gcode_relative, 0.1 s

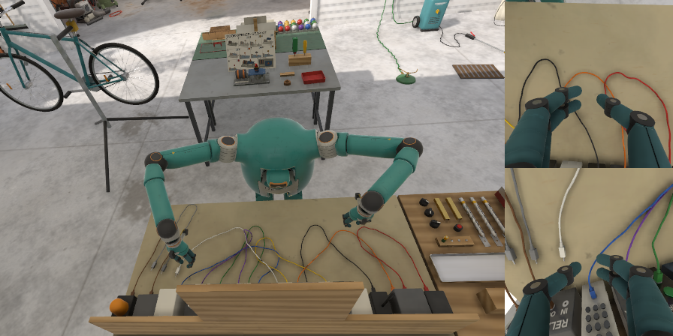R 513 -409 953, 12 3 -99, 22 97 6, 21, tips 0 -20 146, 12 19 147, -12 19 147. L 370 310 995, -22 -5 -98, -1 100 -5, 22, tips 0 20 146, 12 -18 147, -12 -19 146. Base. Camera 974 -5 2038, -67 -9 -74, -2 99 -10

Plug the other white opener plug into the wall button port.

T1 G91 G1 X-2.4 Y-13.1 Z-2.2 A0.3 B0.1 C-0.7 S21.6
T2 G91 G1 X0.0 Y0.0 Z0.0 A0.0 B0.0 C0.0 S21.6
